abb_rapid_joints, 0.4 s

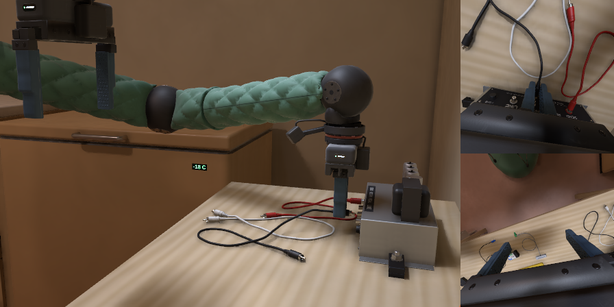R joints 96 19 -82 109 -82 97 -89, 632 111 246, 0 0 -100, 0 100 0, 110. L joints 64 51 -56 80 71 -99 30, 888 482 42, 0 0 -100, -12 99 0, 10. Torso joints 564. Camera 1046 -326 297, -41 89 -19, 91 42 1
T_ROB_R: MoveAbsJ [96.1,19.4,-82.4,109.2,-81.8,97.1,-89.2], vmax, fine, tool0;
T_ROB_R: g_MoveTo 110.0;
T_ROB_L: MoveAbsJ [63.6,50.5,-55.9,80.3,70.7,-99.2,29.8], vmax, fine, tool0;
T_ROB_L: g_MoveTo 10.1;
Set_torso [563.6];

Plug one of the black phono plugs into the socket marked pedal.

T_ROB_L: g_MoveTo 0.0;
